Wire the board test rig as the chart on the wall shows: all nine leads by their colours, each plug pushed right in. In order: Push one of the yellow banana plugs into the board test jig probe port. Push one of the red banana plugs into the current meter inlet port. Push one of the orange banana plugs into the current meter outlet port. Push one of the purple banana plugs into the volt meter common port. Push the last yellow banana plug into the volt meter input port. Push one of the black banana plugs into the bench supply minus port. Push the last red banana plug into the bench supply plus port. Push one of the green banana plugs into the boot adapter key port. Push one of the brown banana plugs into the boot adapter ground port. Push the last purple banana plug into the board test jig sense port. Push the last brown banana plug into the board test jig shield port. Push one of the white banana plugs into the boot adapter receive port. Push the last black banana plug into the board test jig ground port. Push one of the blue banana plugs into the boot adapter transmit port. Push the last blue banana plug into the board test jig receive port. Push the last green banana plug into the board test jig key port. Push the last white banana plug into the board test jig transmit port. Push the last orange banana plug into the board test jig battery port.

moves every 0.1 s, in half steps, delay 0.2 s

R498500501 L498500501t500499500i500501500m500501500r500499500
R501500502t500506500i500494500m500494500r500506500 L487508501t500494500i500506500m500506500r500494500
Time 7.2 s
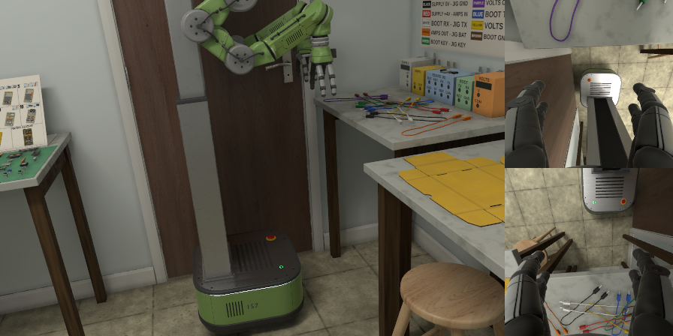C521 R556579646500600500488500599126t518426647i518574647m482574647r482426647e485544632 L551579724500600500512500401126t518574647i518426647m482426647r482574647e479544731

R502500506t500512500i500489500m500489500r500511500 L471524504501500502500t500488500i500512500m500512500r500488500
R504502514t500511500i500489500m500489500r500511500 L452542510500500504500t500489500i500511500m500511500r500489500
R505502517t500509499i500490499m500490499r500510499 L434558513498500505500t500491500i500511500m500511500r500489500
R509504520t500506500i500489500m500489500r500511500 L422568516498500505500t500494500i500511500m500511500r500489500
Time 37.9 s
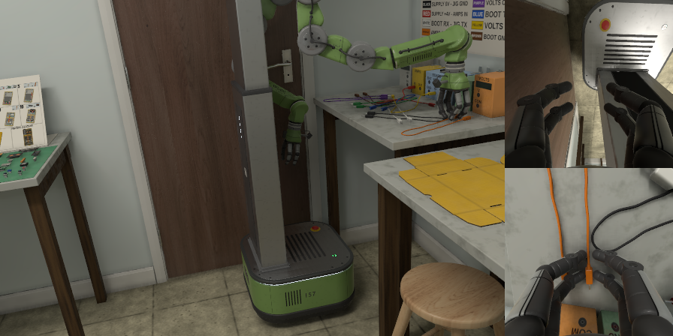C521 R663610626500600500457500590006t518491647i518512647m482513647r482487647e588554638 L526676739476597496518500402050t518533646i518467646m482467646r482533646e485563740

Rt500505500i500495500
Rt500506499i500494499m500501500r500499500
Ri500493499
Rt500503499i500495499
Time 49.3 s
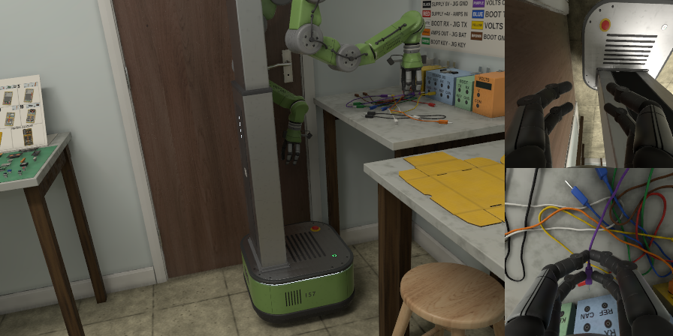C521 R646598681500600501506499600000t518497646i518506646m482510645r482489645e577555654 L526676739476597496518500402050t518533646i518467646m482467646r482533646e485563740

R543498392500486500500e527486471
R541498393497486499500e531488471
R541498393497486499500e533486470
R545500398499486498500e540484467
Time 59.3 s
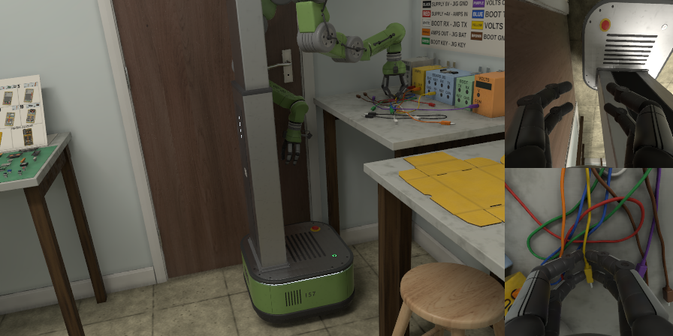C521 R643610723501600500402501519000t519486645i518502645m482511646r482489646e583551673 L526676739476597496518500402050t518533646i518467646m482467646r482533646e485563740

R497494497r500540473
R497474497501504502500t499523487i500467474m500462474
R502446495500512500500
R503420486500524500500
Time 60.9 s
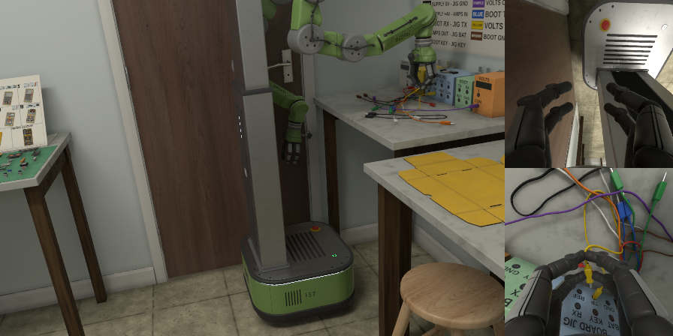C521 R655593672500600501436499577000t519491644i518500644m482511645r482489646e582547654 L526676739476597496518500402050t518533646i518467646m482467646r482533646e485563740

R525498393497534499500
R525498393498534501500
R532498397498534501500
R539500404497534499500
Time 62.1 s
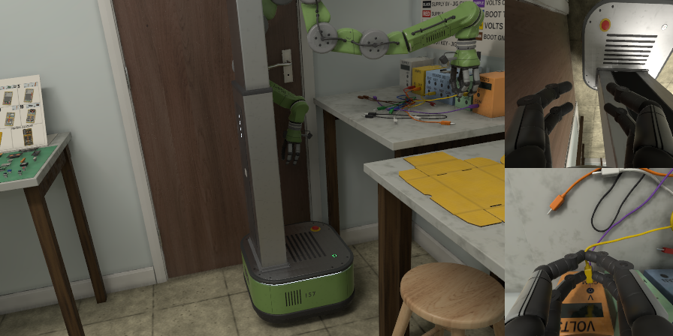C521 R674593631500600500482500598000t519491644i518500644m482511645r482489646e598544639 L526676739476597496518500402050t518533646i518467646m482467646r482533646e485563740

R501502502501506497500
R503504503500512496500
R505506502500510496500
R510502502
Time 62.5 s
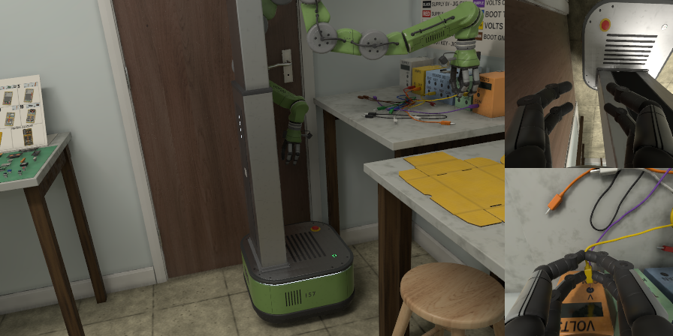C521 R674593631501600501484499599000t519491644i518500644m482511645r482489646e598545639 L526676739476597496518500402050t518533646i518467646m482467646r482533646e485563740

R510502502
R512502503
R511504504
R510500502
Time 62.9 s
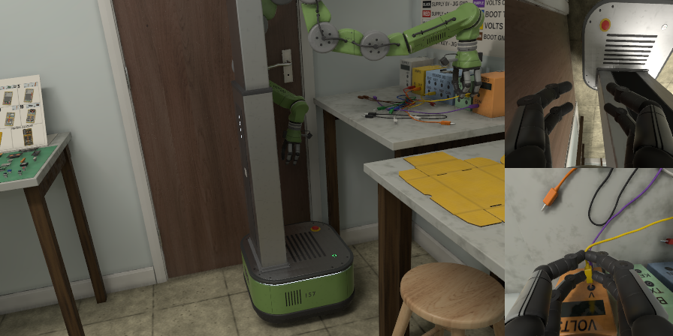C521 R676594632502600501488500599000t519490645i518500644m482511645r482489646e599546639 L526676739476597496518500402050t518533646i518467646m482467646r482533646e485563740

hold
hold
R501498502
hold
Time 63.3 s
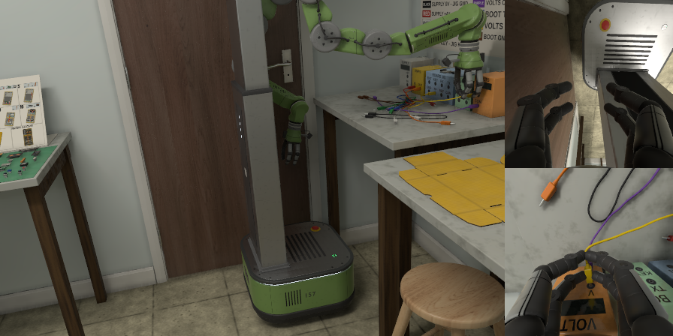C521 R678595632502600501488500599000t519490645i518500644m482511645r482489646e601545639 L526676739476597496518500402050t518533646i518467646m482467646r482533646e485563740

R503498501
R508498503
R515498504
R522498506
R527498506
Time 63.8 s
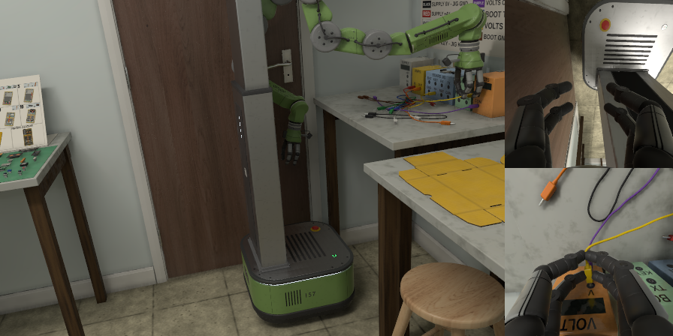C521 R678595632502600501488500599000t519490645i518500644m482511645r482489646e601545639 L526676739476597496518500402050t518533646i518467646m482467646r482533646e485563740

R528498505499500498500
R528498505
hold
hold
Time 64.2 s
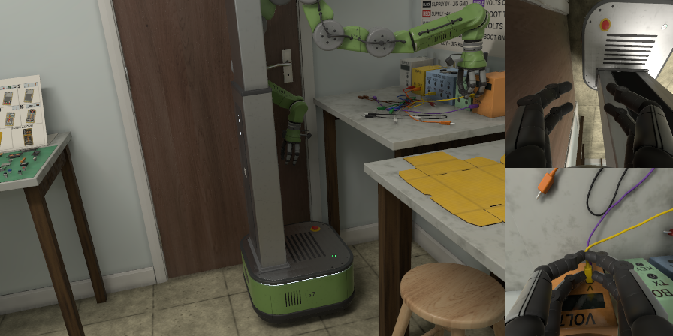C521 R681595633501600501488499599000t519490645i518500644m482510645r482489646e605543639 L526676739476597496518500402050t518533646i518467646m482467646r482533646e485563740

R513496501
R504496500
R504496500
hold
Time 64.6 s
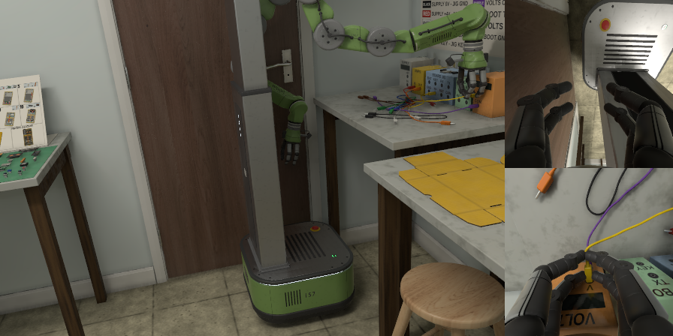C521 R681595633502600501488500599000t519490645i518500644m482510645r482489646e605543639 L526676739476597496518500402050t518533646i518467646m482467646r482533646e485563740

hold
hold
R504496500t499521488i500470478m500465478r500537477
R503492501t499508495i500489491m500482490r500519489
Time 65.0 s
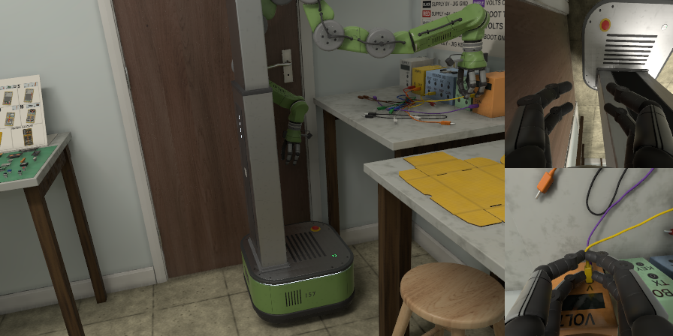C521 R681595633502600501488500599000t519490645i518500644m482510645r482489646e604544639 L526676739476597496518500402050t518533646i518467646m482467646r482533646e485563740

R496476502t500493501i500514501m500504500r500497499e496484500 Le500502500
R485458505500494500500t500487502i500523502m500512501r500488500
R455458517500462500500t500486502i500524502m500514501r500488500
R420480531500430500500t500492501i500514501m500510501r500490501
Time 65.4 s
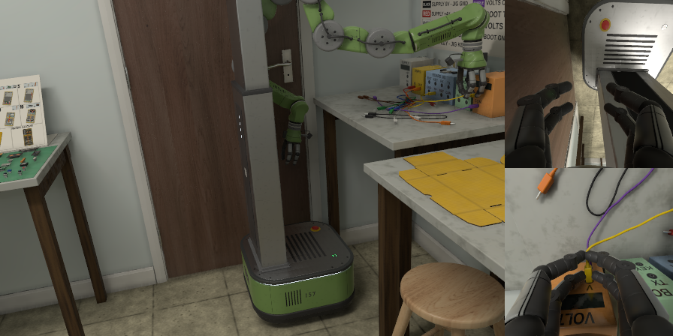C521 R681594633502600501488500599000t518489644i518503644m482511645r482487646e603543640 L526676739476597496518500402050t518533646i518467646m482467646r482533646e485563740

R401496539498412501500t500498501i500504501r500497501
R399504539499406503500t500501500m500501500
R401510539500406504500m500499500
R403512538499406503500m500499500
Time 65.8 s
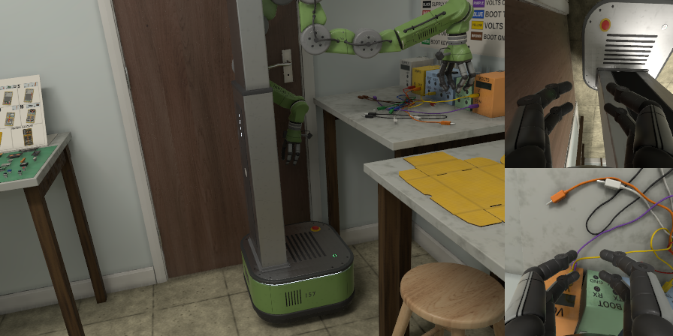C521 R667589638503600501449501586033t519476647i518524646m482523646r482476646e590544642 L526676739476597496518500402050t518533646i518467646m482467646r482533646e485563740

R403514538499406503500e408512509
R401516539499406503500e412520508
R399518538499406503500e412522503
R400516537499408503500
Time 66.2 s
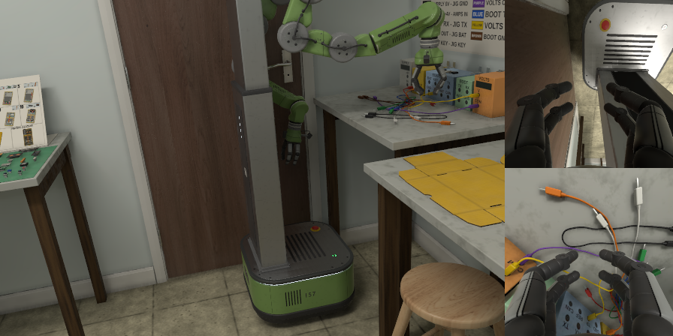C521 R647591646502600501406501534031t519477646i518523647m482523646r482477647e571546645 L526676739476597496518500402050t518533646i518467646m482467646r482533646e485563740

R400516537499408503500e413514494 Le507492501
R402518536499406503500e415516489
R406522534499406503500e419510483
R414526533499410503500e428508479
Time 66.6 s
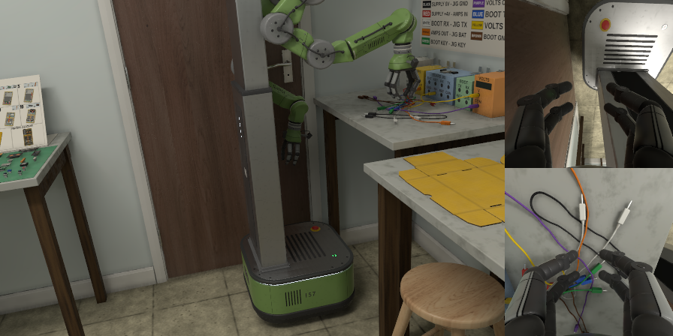C521 R626594654501600500405501468031t519477646i518523647m482523646r482477647e552550644 L526676739476597496518500402050t518533646i518467646m482467646r482533646e485563740

R440528522501428502500e452518484 Le501498502
R468532512501450502500e476520489
R489522505501474502500e492510497
hold
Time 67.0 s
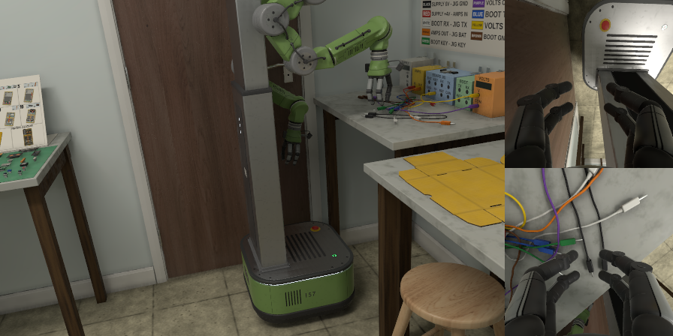C521 R610598660501600500437500422031t519477646i518523647m482523646r482477647e537553641 L526676739476597496518500402050t518533646i518467646m482467646r482533646e485563740

R500502500501498502500
hold
hold
R507524501t500502500i500497500m500498500r500503500
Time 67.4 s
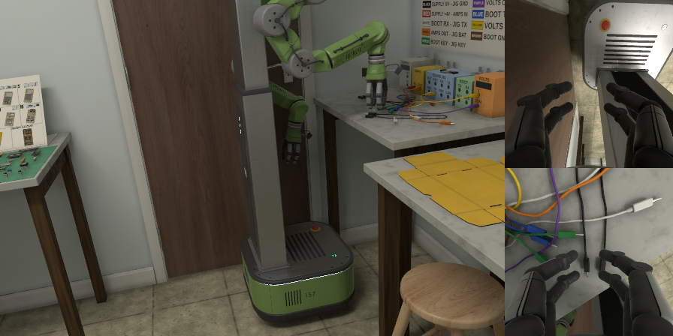C521 R608602661500600500451500413031t519477646i518523647m482523646r482477647e535554640 L526676739476597496518500402050t518533646i518467646m482467646r482533646e485563740

R512546503t500505500i500494500m500495500r500505500
R511544504r500505500
R505526502499498498500t500504500i500494500m500495500r500505500
R500512500t500504500i500494500m500496500r500505500
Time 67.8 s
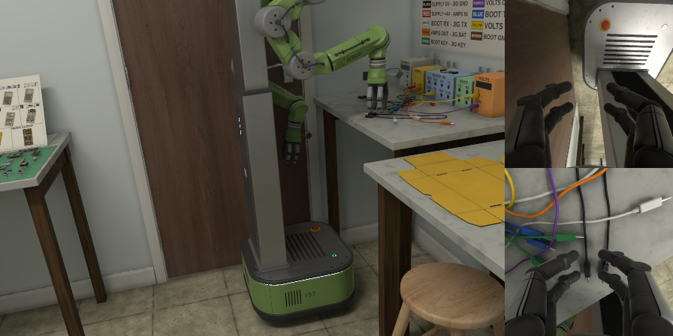C521 R609607661500600500451500413026t519479646i518521647m482521646r482479647e537556640 L526676739476597496518500402050t518533646i518467646m482467646r482533646e485563740

Rt500504500i500495500m500496500r500505500
R499506498t500504500i500494500m500495500r500505500
Rt500504500i500494500r500505500
Rt500504500i500495500m500495500r500505500
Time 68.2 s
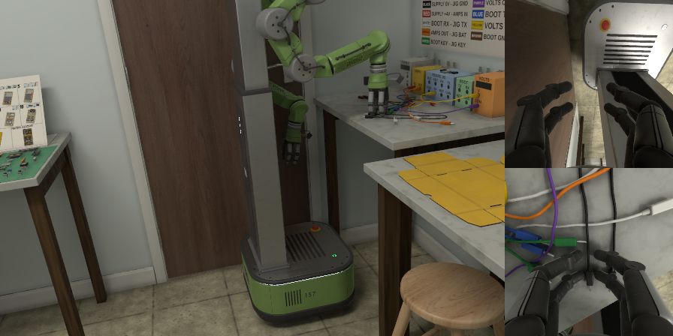C521 R610610662500600500452500412014t519485646i518514647m482515646r482485647e537558640 L526676739476597496518500402050t518533646i518467646m482467646r482533646e485563740

Rt500504500i500495500m500501500r500501500
Rt500504500i500494500m500501500
Rt500504500i500494500
Rt500505500i500494500
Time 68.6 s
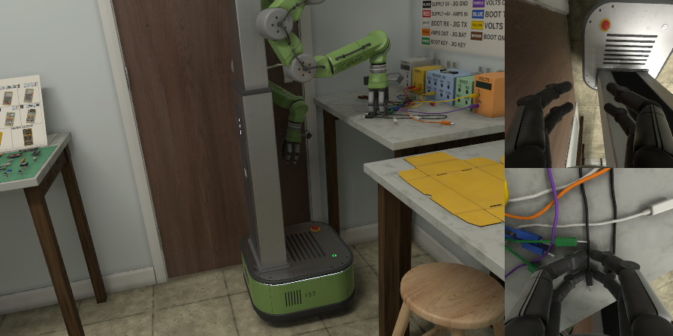C521 R610610662500600500452500412003t519490646i518508647m482513647r482487647e537558640 L526676739476597496518500402050t518533646i518467646m482467646r482533646e485563740

Rt500506500i500494500
Rt500506497i500491496m500492497r500508497
Rt500518490i500474485m500475488r500525488
Rt500528482i500461472m500462477r500537477
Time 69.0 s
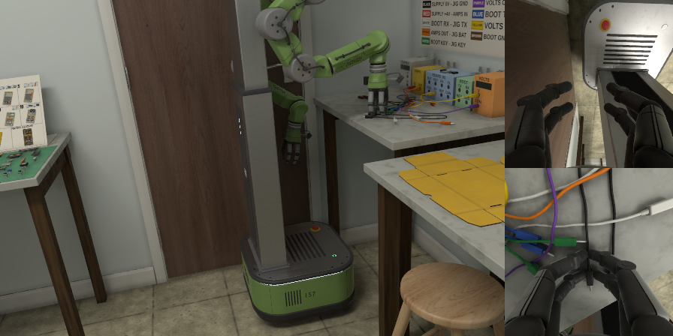C521 R610610662501600500452500412000t519491648i518506648m482514647r482487647e536558640 L526676739476597496518500402050t518533646i518467646m482467646r482533646e485563740

Rt500531480i500458467m500460473r500541472
R500504500501500502500i500461469
R500498500501502502500r500540473
R500480500501506502500
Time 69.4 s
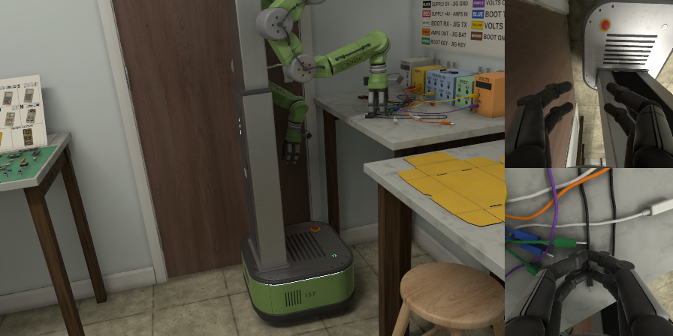C521 R610610662501600500452500412000t519495646i518502646m482511646r482490646e536558640 L526676739476597496518500402050t518533646i518467646m482467646r482533646e485563740

R504460509500518500500
R516450537500546500500
R528456569500568500500
R537472591500578500500
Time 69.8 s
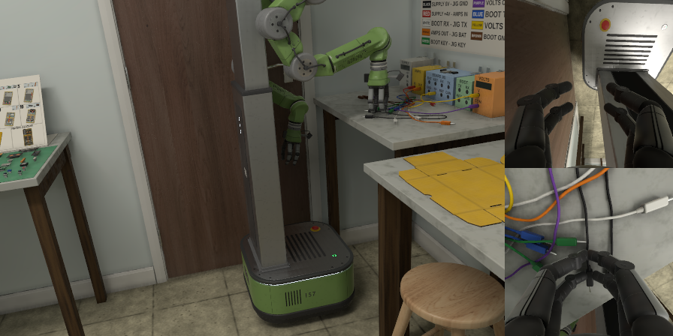C521 R610606662500600500447500415000t519494646i518503646m482511646r482490646e537557640 L526676739476597496518500402050t518533646i518467646m482467646r482533646e485563740

R542488602501580502500
R544494605501580502500
R544494605502580499500e576502554
R542494606502580499500
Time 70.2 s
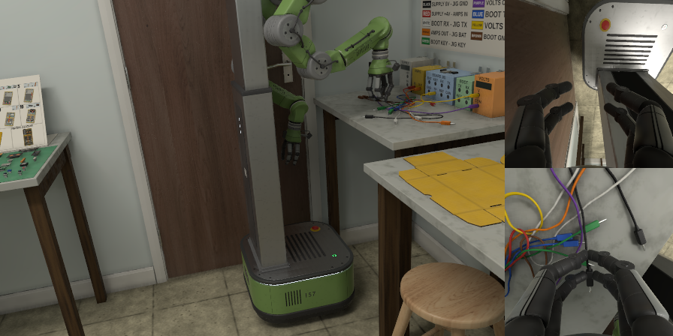C521 R617600679500600499411500454000t519494646i518503646m482511646r482490646e552558645 L526676739476597496518500402050t518533646i518467646m482467646r482533646e485563740

R542496606502580499500
R542496606502580499500
R543496604502580499500
R543494604502580499500
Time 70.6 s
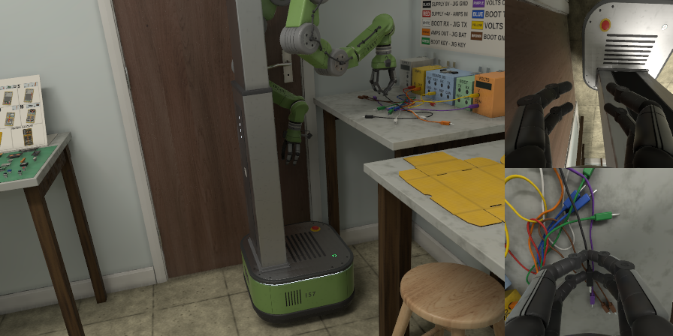C521 R626599702499600499401500511000t519494646i518503646m482511646r482490646e568559658 L526676739476597496518500402050t518533646i518467646m482467646r482533646e485563740

R543494604503580497500
R543496604503578497500
R544498601504578498500
R548502595504580498500
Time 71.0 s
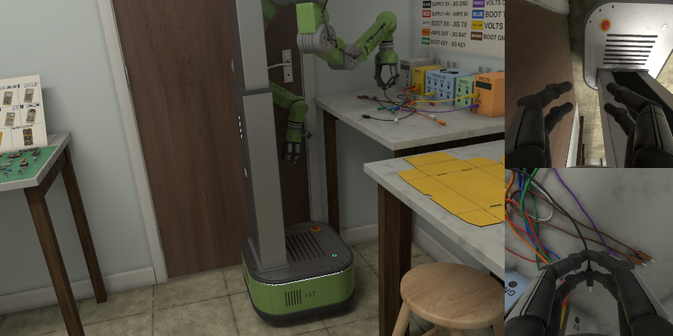C521 R635598725499600499424500564000t519494646i518503646m482511646r482490646e582557674 L526676739476597496518500402050t518533646i518467646m482467646r482533646e485563740

R550510581503574497500
R547518554503550497500
R536518528504528498500
R521512508
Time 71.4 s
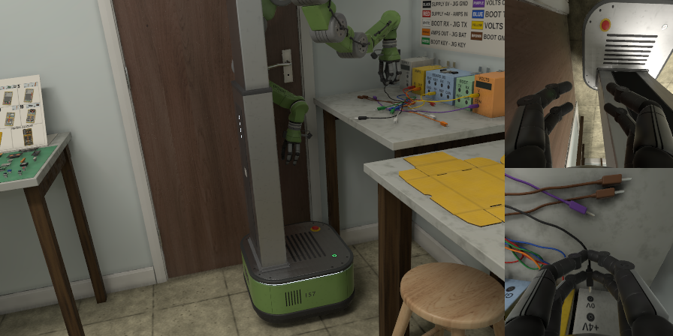C521 R645599745499600499470501595000t519494646i518503646m482511646r482490646e593548690 L526676739476597496518500402050t518533646i518467646m482467646r482533646e485563740

hold
hold
hold
hold
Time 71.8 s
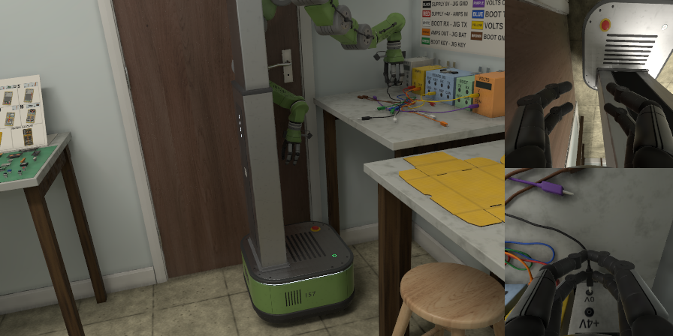C521 R650602749499600499482501598000t519494646i518503646m482511646r482490646e597543694 L526676739476597496518500402050t518533646i518467646m482467646r482533646e485563740

hold
R498500496
R500500496
hold
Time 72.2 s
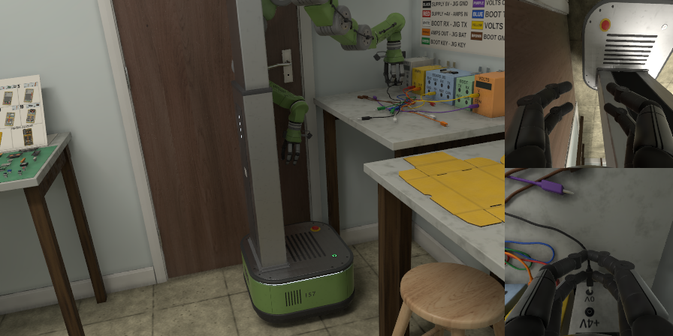C521 R650602749500600500482500598000t519494646i518503646m482511646r482490646e597543693 L526676739476597495518500402050t518533646i518467646m482467646r482533646e485563740

hold
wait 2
R499504498500502500500
R502510499499504498500
R506510499
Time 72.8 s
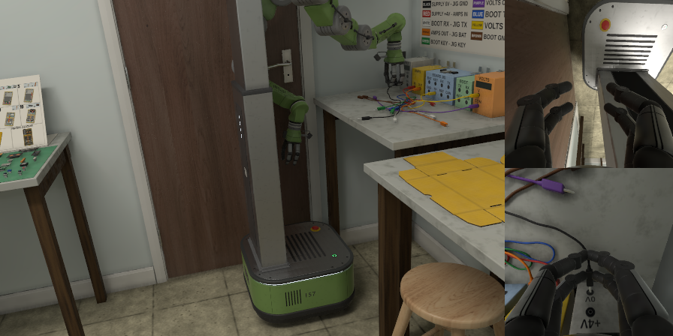C521 R650602749500600500482500598000t519494646i518503646m482511646r482490646e597543693 L526676739476597495518500402050t518533646i518467646m482467646r482533646e485563740

R509504500
R513502499
R513502499
R511500500
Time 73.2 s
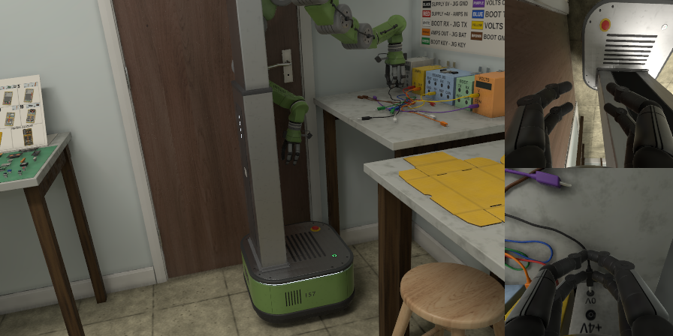C521 R652604749500600499483501599000t519494646i518503646m482511646r482490646e598542694 L526676739476597495518500402050t518533646i518467646m482467646r482533646e485563740

R509496500
R506496499502500499500
hold
hold
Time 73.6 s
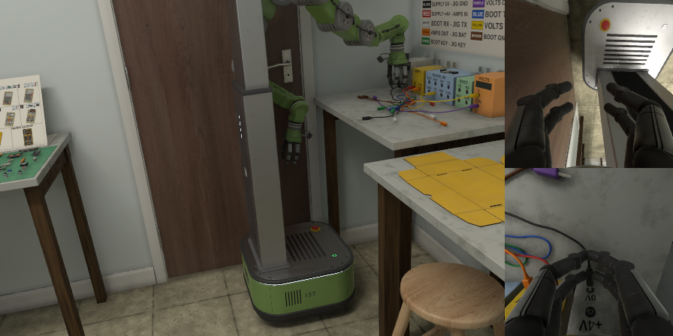C521 R654605750500600499483501599000t519494646i518503646m482511646r482490646e600539695 L526676739476597496518500402050t518533646i518467646m482467646r482533646e485563740

hold
R511496500
R518494501
R525492502
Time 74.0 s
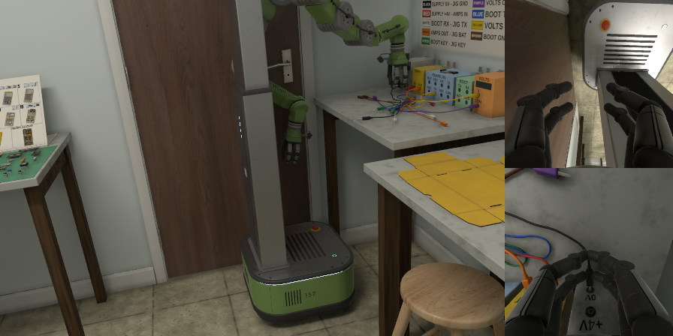C521 R654605750500600500483500599000t519494646i518503646m482511646r482490646e600539695 L526676739476597496518500402050t518533646i518467646m482467646r482533646e485563740

R526496504
R529496502
R529496502
hold
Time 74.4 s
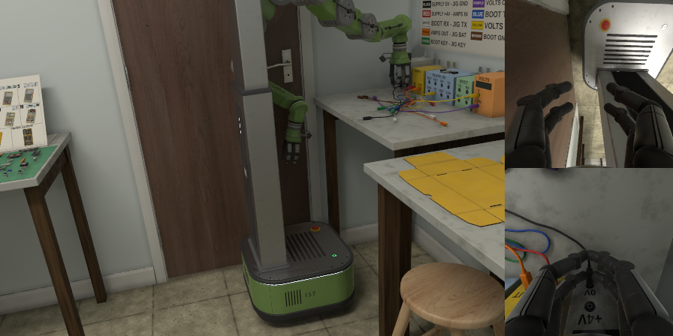C521 R657604750499600500483500599000t519494646i518503646m482511646r482490646e603534697 L526676739476597496518500402050t518533646i518467646m482467646r482533646e485563740

hold
R513496499
R504496498
R503496497
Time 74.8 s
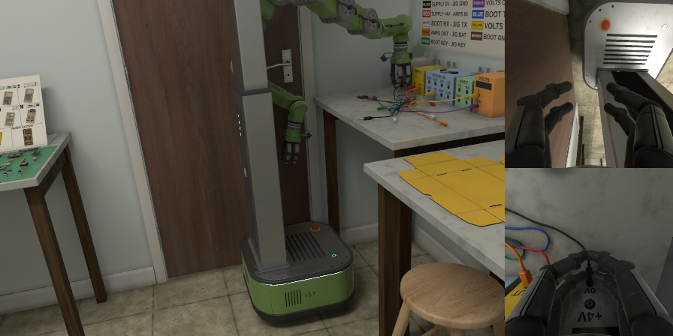C521 R657604751499600500484500599000t519494646i518503646m482511646r482490646e605530698 L526676739476597496518500402050t518533646i518467646m482467646r482533646e485563740

R504496498
hold
hold
R504496498t500526483i500464473m500464477r500536476
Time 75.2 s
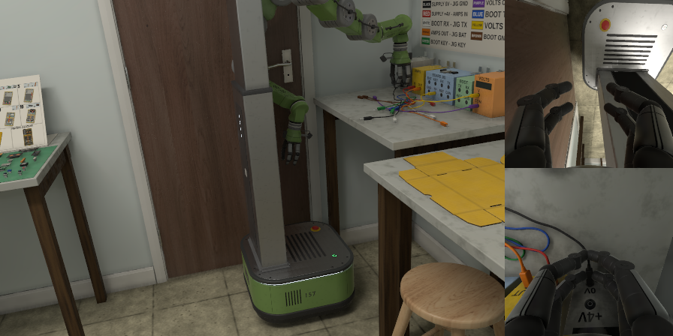C521 R657604750500600500483500599000t519494646i518503646m482511646r482490646e603534696 L526676739476597495518500402050t518533646i518467646m482467646r482533646e485563740

R501492497t500511492i500483488m500480489r500520489
R498474494t500494499i500507498m500500499r500499499
R493456488502506499500t500487501i500516501m500508501r500491501
R485452456506530499500t500488502i500515502m500507501r500490501
